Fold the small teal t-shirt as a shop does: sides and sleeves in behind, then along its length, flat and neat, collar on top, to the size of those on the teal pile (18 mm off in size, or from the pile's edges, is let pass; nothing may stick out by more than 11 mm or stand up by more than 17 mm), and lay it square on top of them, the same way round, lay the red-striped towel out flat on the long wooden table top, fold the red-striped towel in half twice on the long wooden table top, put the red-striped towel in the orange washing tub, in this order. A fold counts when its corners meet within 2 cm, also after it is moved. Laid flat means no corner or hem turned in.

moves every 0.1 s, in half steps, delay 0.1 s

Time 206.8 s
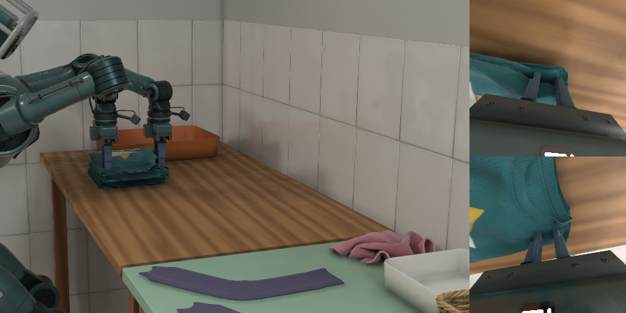C512 R414624799500600500534500406022e429549728 L450623814500600500534500406029e391558859

L502492500
L506494502
L512494503
L518494507
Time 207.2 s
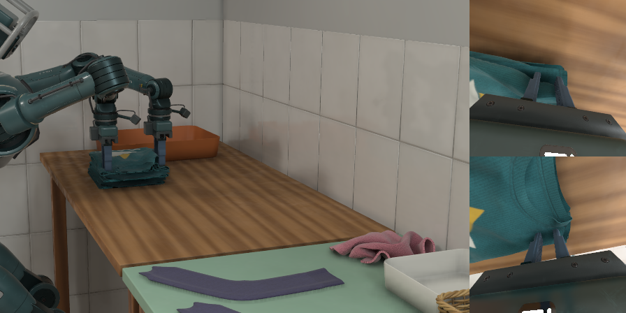C512 R414624799500600500534500406022e429549728 L451621814500600500534500406029e391558859

L524494509
L529496513
R500500500 L531496512
L531494512
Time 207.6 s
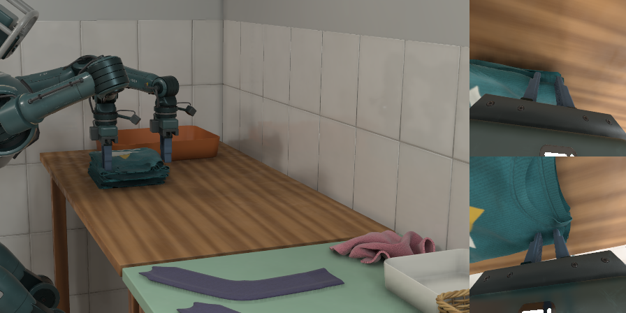C512 R414624799500600500534500406022e429549728 L456620816500600500534500406029e392560855

R500496500 L529490511
R500482500 L516482507
R498468502 L504474504
R498454504 L496464506
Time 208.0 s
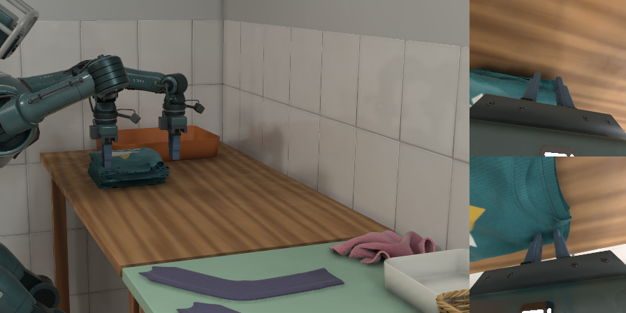C512 R414622799500600500534500406022e428548728 L461618818500600500534500406029e393562850

R496448506 L494462508
R496456508 L490466508
R497468512 L484476507
R495476518e493484514 L476482509
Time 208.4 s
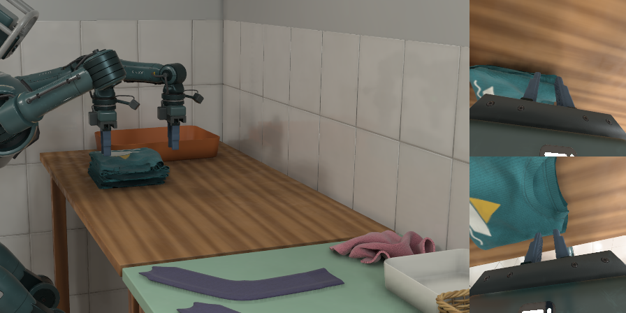C512 R413613800500600500534500406022e426544727 L460610820500600500534500406029e392558852

R493482522e493484520 L470486509
R493488522e497490522 L468488508
R495490520e499492520 L472492505
R497496512 L482496503
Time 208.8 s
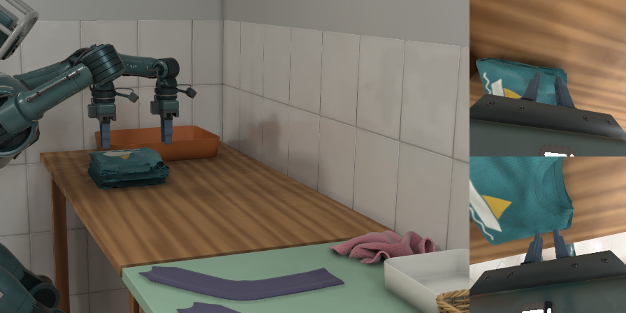C512 R412609804500600500534500406022e425542731 L454607821500600500534500406029e389553859

R498498506
hold
hold
R494500498 L491512486
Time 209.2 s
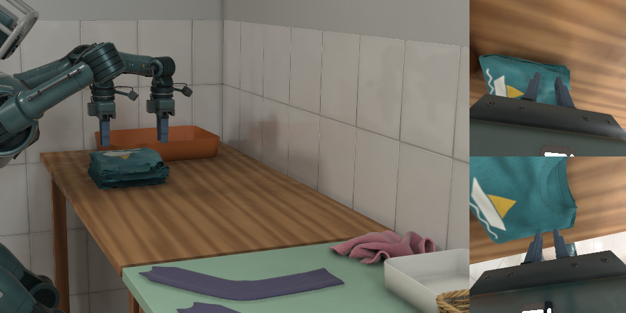C512 R411608806500600500534500406022e425541733 L452606822500600500534500406029e388552862

R488500499 L483524473
R484500499 L480528467
R486500499 L483526473
R488500501 L485526479
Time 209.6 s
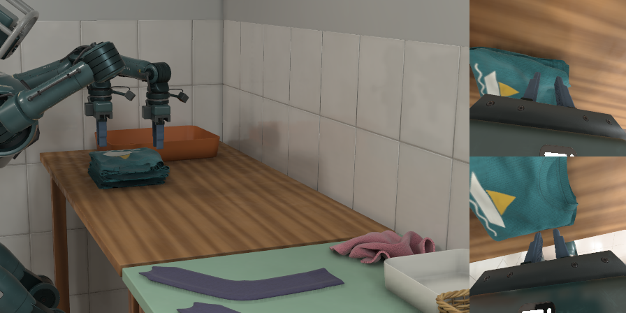C512 R409608806500600500534500406022e425541733 L449611817500600500534500406029e388552862

R490500500 L489526485
R492500500 L491524488
R494500500 L492524490
R494500502 L494522494
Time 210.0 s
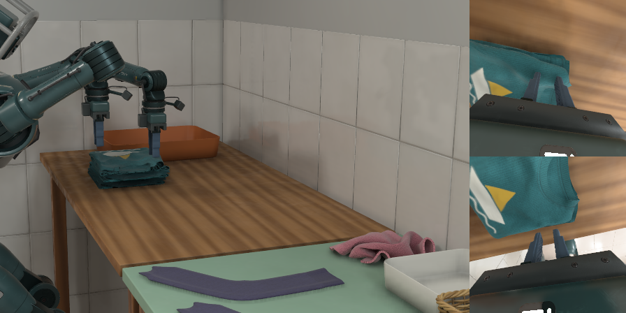C512 R407608806500600500534500406022e425540734 L446616813500600500534500406029e389554861

L496520496
R496500504 L498516496
R496500504 L500512496
R496500506 L502508498
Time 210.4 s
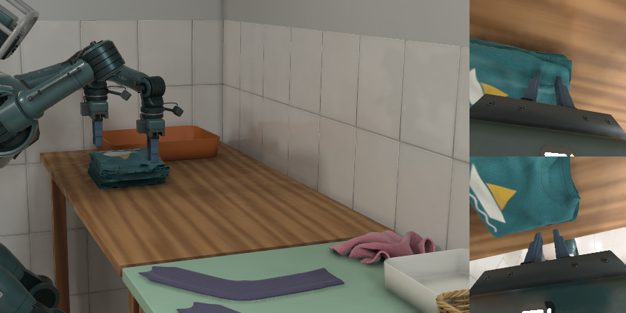C512 R406608806500600500534500406022e425540735 L446620812500600500534500406029e389555862

R498500506 L504508502
R498500506 L506506504
R498500504 L506504502
R498500504 L508502502
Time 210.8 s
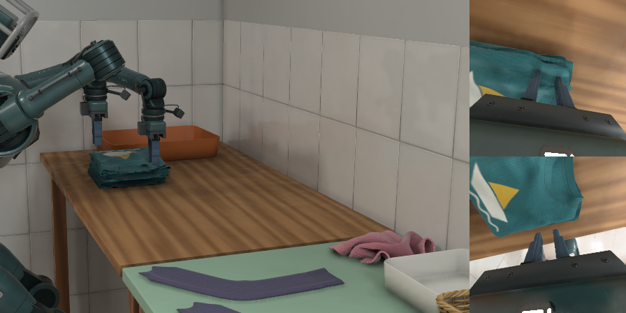C512 R406608808500600500534500406022e425540736 L446621813500600500535500406029e390556861

L508502504
L508502504
R500500502 L508502504
L510502503
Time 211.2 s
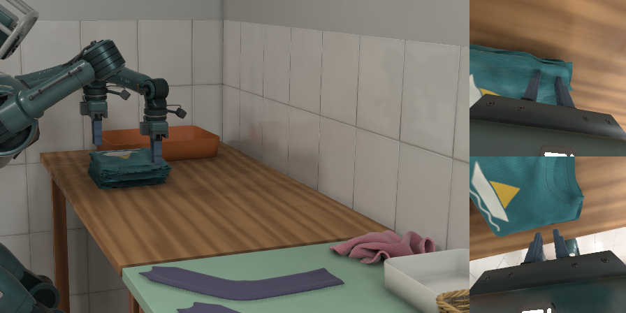C512 R405608808500600500534500406022e425540737 L448621813500600500534500406029e390557860

R498500502 L510502503
R498500502 L506502504
R498500504 L504500502
R498500506 L504504502
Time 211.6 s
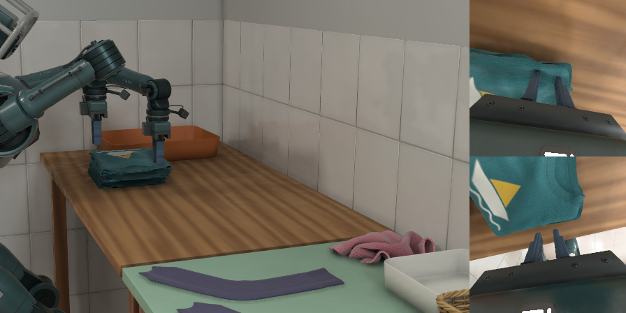C512 R405608808500600500534500406022e425540737 L450622814500600500534500406029e391558860

R498500506 L502508502
R498500506 L502508500
R498500508
R500502510
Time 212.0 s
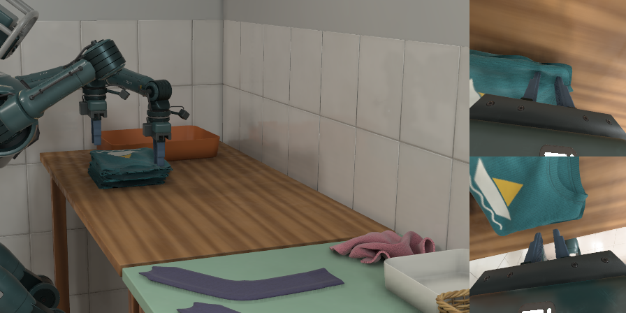C512 R405608810500600500534500406022e425540738 L450622814500600500534500406029e391559859

R500502510
R500500508 L500498502
R502500508 L500490502
R502502508 L500482502
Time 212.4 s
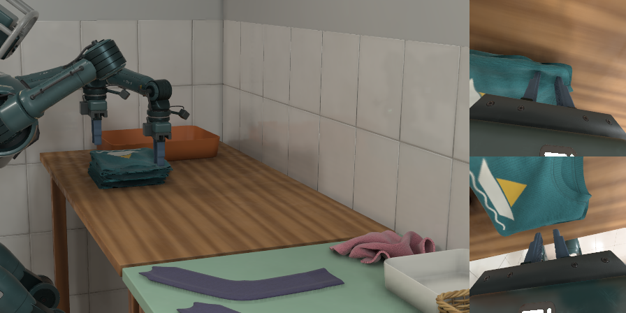C512 R405608812500600500534500406022e425540740 L450622814500600500534500406029e391559859

R502502508 L500474502
R500502508 L500470502
R500502510 L500470502500500500497
R500502510 L498474506
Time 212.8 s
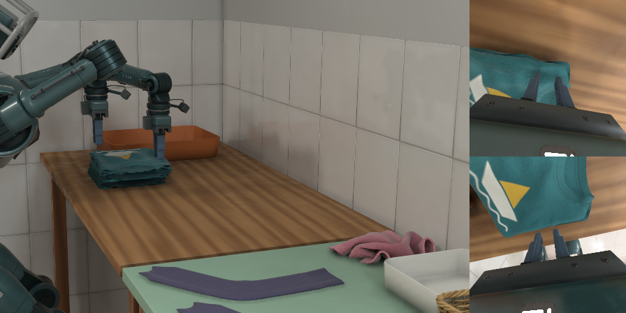C512 R405608813500600500534500406022e425540742 L450617815500600500534500406029e390556860

R500502510500500500497 L495478512
R500502510 L489480525
R502502510 L486482533500500500495
R502502510 L484482543
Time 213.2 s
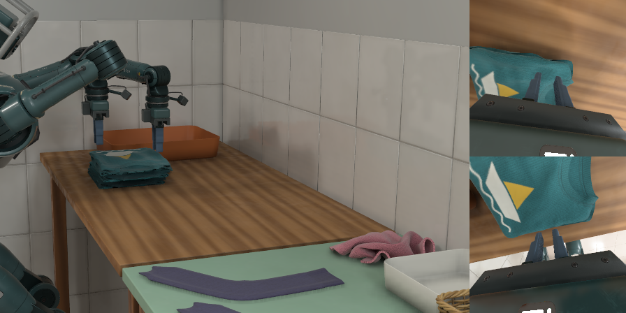C512 R405609816500600500534500406019e425540744 L448612818500600500534500406022e389553862

R500502510 L480482549500500500497
R500502510 L477484555e474480549
R502500510 L477486555e472480547
R502500506 L486492537
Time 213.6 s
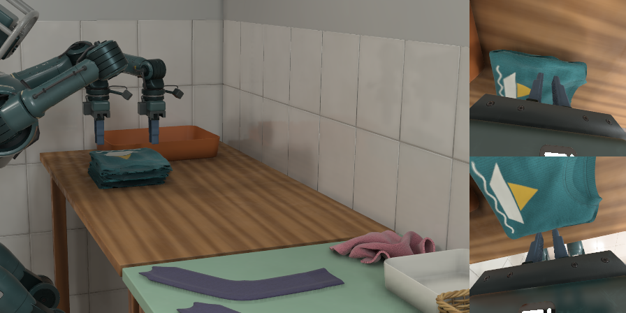C512 R406609818500600500534500406019e425541746 L444608829501600500535500406018e384550872

hold
hold
L500500498
hold
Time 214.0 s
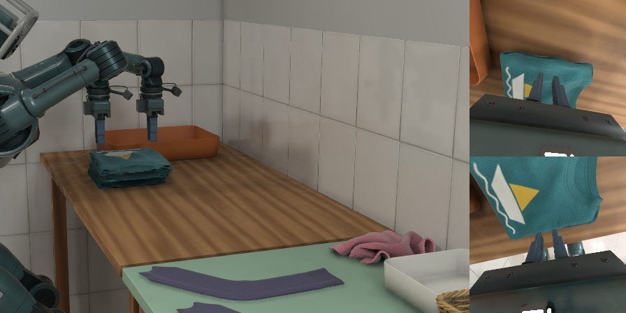C512 R406609818500600500534500406019e425541747 L443608832500600500534500406018e382548876

hold
R493500520e493494518 L491500518
R486502541e490494541 L482502537
R481504555e489500555 L477504553
R481508559502500500500e489504559 L475508555
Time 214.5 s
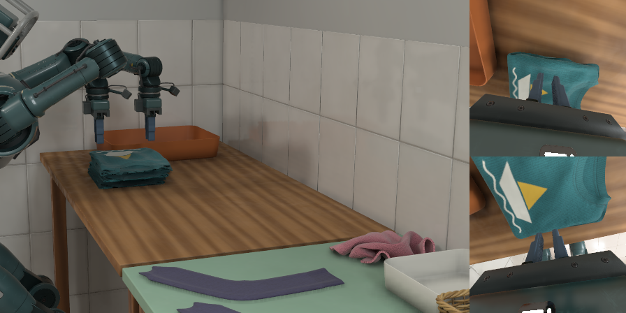C512 R404609824500600499534499406019e424540751 L441608837500600500534500406018e380548879

R483512557 L475512553
R483516553 L474516549
R486522545 L478522543500500502500
R490524535 L484524533
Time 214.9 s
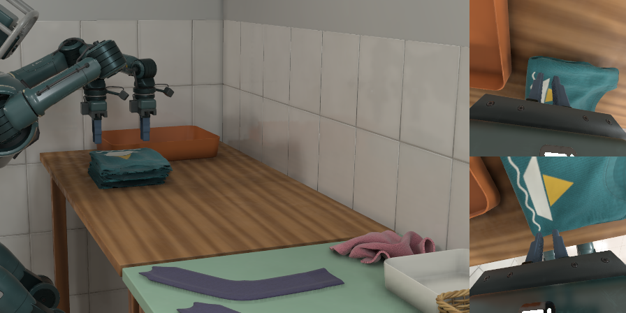C512 R400612835500600500535500406019e421542763 L435611848501600500535500406018e374548889

R495526520 L491526520
R497528512 L495528510
R498530506 L498530506
R500530502 L500530502
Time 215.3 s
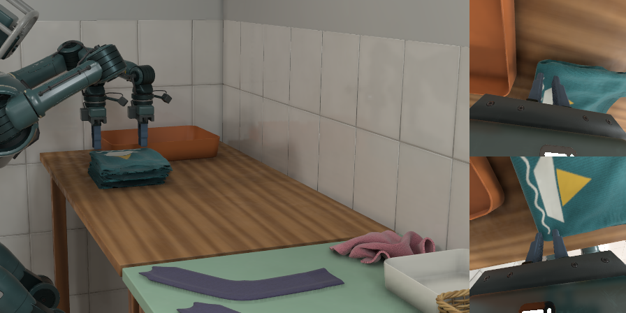C512 R399618840500600500534500406019e421545769 L434616852500600500534500406018e372551893

R500520500 L500520500
R500508498500500500497
R500500498500500500508
R500500500
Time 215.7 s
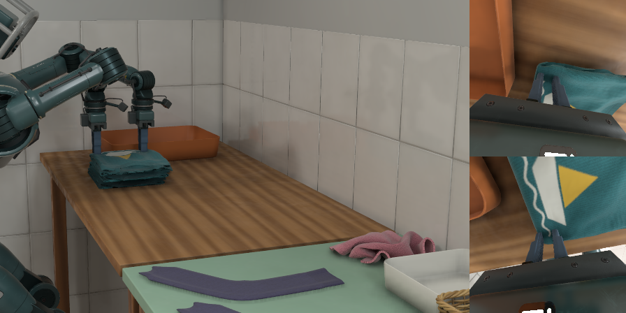C512 R399621840500600500535500406016e421547770 L434620852500600500535500406018e372552894

hold
R500500500 L500500500
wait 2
R500502500 L500502500
R500504500 L500506500
R500508500 L500510500
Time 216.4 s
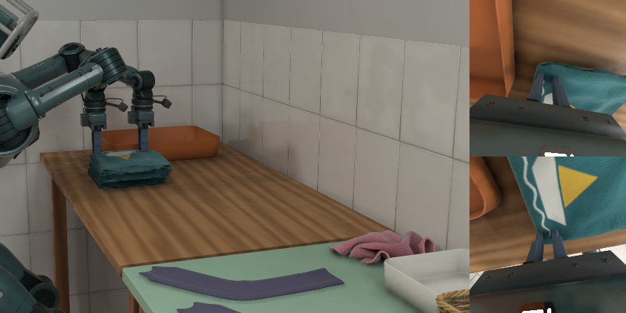C512 R399621840500600500535500406017e421547770 L434620852500600500535500406018e372552894

R500512500 L500510500
R502512500 L500510500
R502510500 L500510500498500500500
R500508500 L500510500
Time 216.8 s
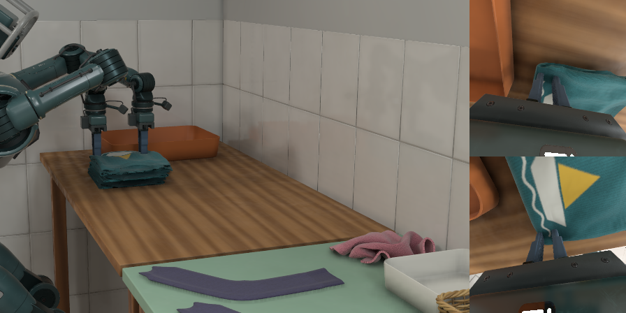C512 R399623840500600500534500406017e422548770 L434622852500600500535500406018e373553894

hold
hold
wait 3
R500494500 L500496500
R500488500 L500490500
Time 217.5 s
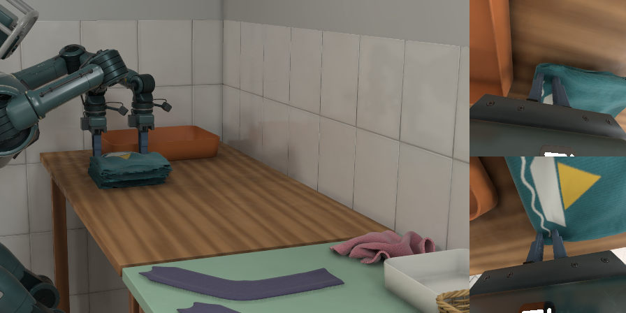C512 R399624839500600500534500406017e422548771 L434623852500600499534499406019e373554894

R500482500e494486498 L500484500
R500480500 L500480500
R500476500 L500476500
R500476500 L502476500502500500500
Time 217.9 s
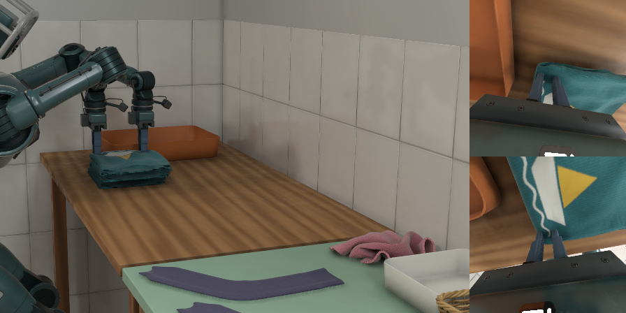C512 R399621839500600500535500406017e421546770 L434620852500600499534499406018e372553894

R502474500498500500500 L502476500
R500474500 L500476500
R500472500500498500500 L500474500
R500472498502496498503 L500474500498500498503
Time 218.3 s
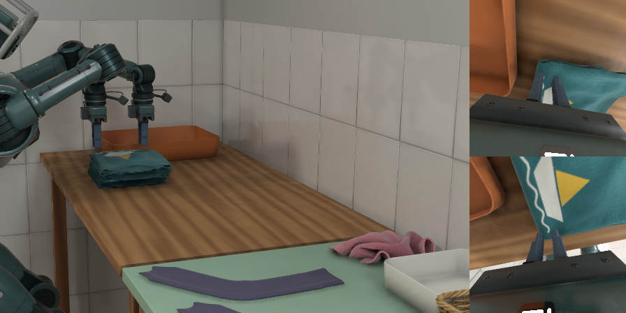C512 R399616839500600500535500406017e420544769 L434615852500600500534500406018e372550893

R502472494504490496500 L500474500494500498500
R503472488506484496505 L500474502492500496500
R507472480506480494500 L502474502490500497500
R511470471508480492500 L502474500490500497504
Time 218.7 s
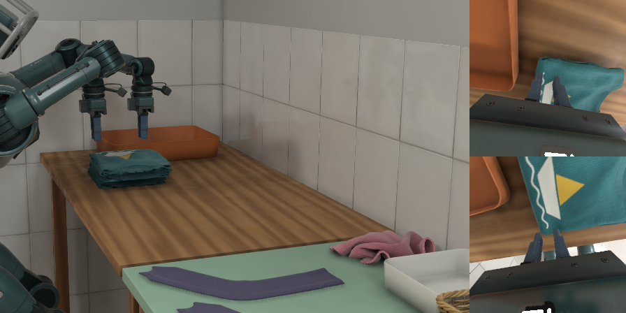C512 R399610838502600502541501409023e420541766 L434609852501600497535496406021e370549895

R512472461508480494500 L504474502490500497500
R516472451508480494505e509484435 L504474504490500497500
R519472443506480494500e506484426 L504474504490500497500
R521472435506480492500 L504474504490500497505
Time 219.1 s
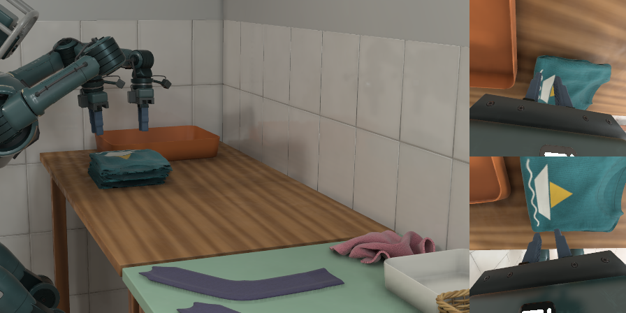C512 R402603830507599509554504416028e422538755 L434603853504599489534488407025e367549897

R522472427506482492500 L506476506490500497500e490496506
R526474421506482494504 L506478506490500497500e488494507
R528476417506480494500 L506480504490500497500
R530476412506480494500 L506480506490500497504
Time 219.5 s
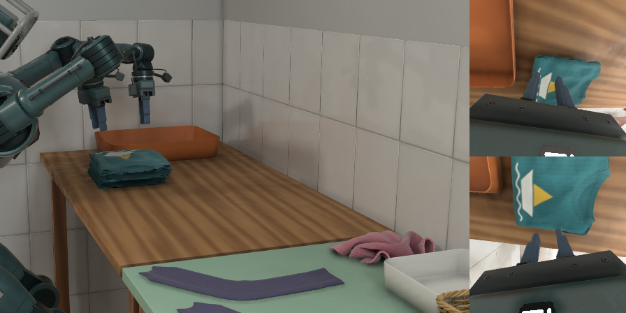C512 R407598815510598515566504425032e423538736 L435598854507598482534480408030e365548898

R530478410506482494500 L506482506490500497500
R529478408506484494504e480534383 L506482506492500496500
R529480408506484494500e470538387 L506484506492500496500
R529482408506484494500e462544390 L506486506492498496503
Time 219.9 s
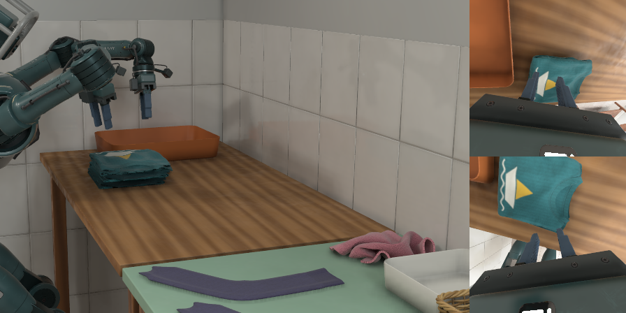C512 R413593796513597521575504435036e421544711 L437594855509596475533473409034e364549900

R530484410504486496500 L506488506492500496500
R528486415504486496503 L506488506492500498500
R528486419504488496500 L506490506494500498500
R526488425504490496500 L506490506494500498503
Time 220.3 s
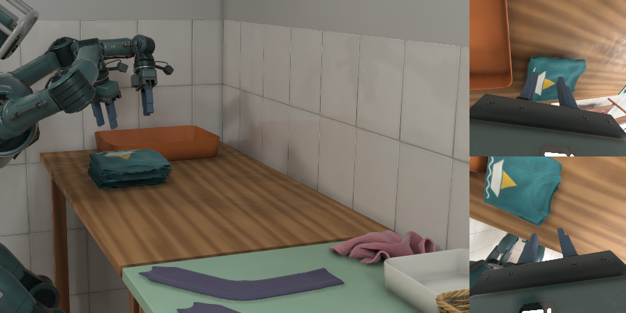C512 R419589777514595527583504444039e413555690 L438591856511594469533467411037e363550901

R523490431502490496500 L506492504494500498500
R519492441502490496500 L504494504496500498500
R512494463 L502496502498500498500
hold
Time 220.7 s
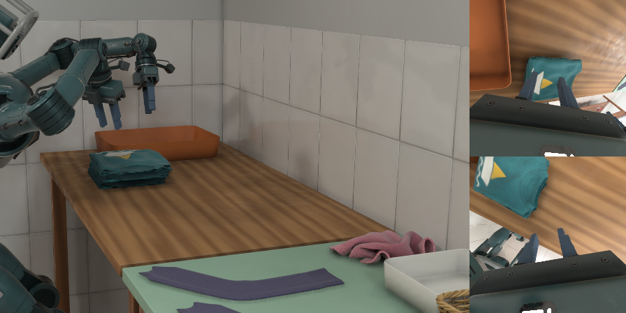C512 R424587763515594531587503450039e403564678 L439590857512593465532463413040e363550902

hold
hold
hold
hold
B500499500
